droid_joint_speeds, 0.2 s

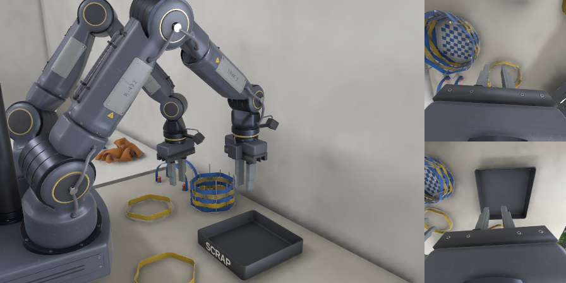R joints -11 37 -7 92 -20 54 10, 507 -181 171, 0 0 -100, 12 -99 0, 27. L joints -33 44 -11 106 -17 39 -34, 419 44 118, 0 0 -100, -95 -31 0, 26. Torso joints 561. Base. Camera -23 -924 576, 48 82 -31, 86 -51 -1

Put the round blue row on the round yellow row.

[0.00, 0.00, 0.00, 0.00, 0.00, 0.00, 0.00, 0.75, 0.22, 0.12, 0.18, -0.77, 0.03, 0.64, -0.71, 0.76, 0.001, 0.000, 0.000, 0.00]
